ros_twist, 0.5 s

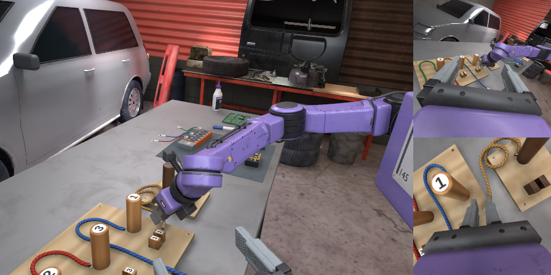R 646 -38 49, 47 -32 -82, -57 -82 0, 19. L 514 269 242, 55 -84 -7, -83 -55 13, 94. Camera 501 526 495, 8 -92 -38, -99 -12 8

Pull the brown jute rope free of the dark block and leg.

right_twist: {linear: {x: -0.058, y: 0.041, z: 0.169}, angular: {x: 0.00, y: -0.01, z: -0.01}}
right_gripper: {position: 0.059}
left_twist: {linear: {x: 0.000, y: 0.000, z: 0.000}, angular: {x: 0.00, y: 0.00, z: 0.00}}
left_gripper: {position: 0.094}
